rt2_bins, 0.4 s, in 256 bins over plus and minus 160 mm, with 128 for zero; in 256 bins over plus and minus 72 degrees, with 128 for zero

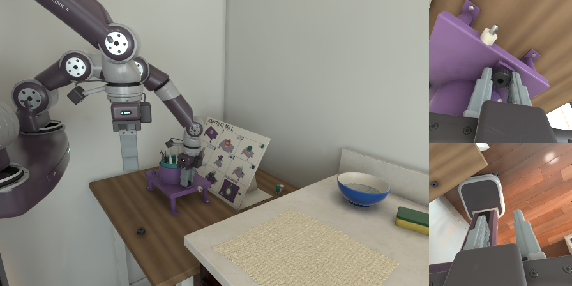R 330 -234 377, 0 0 -100, 1 -100 0, 36. L 517 185 108, -12 12 -98, -70 -71 0, 25. Base. Camera 345 -807 599, 26 91 -32, 96 -27 1

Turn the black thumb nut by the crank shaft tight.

0 128 128 128 128 128 128 156 129 128 127 128 128 88 255 128 128 128
